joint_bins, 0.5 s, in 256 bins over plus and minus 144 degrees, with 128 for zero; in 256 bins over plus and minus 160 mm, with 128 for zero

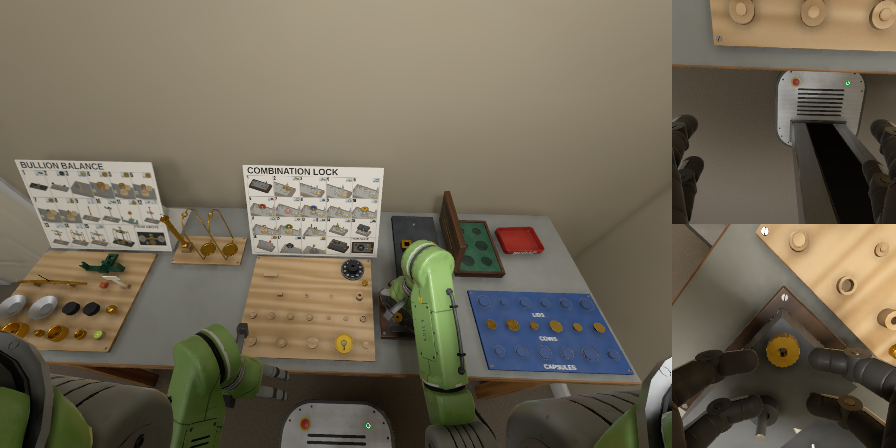R joints -7 -23 34 106 111 159 73, 368 -164 88, 0 0 -100, 72 70 0, 33, tips 19 -24 131, 18 24 131, -18 24 131, -18 -24 131. L joints -6 -63 36 136 125 142 -140, 188 187 121, 0 0 -100, 0 -100 0, 126, tips 18 74 147, 18 -74 147, -18 -74 147, -18 74 147. Torso joints 791. Base. Camera 105 2 801, 61 1 -79, 2 -100 0

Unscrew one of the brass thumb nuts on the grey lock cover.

129 132 115 136 129 127 163 43 128 130 128 128 121 128 128 121 128 128 135 128 128 128 128 128 128 128 128 255 128 128 128 128 128 128 128 128 128 128 128 128 128 128 128 128
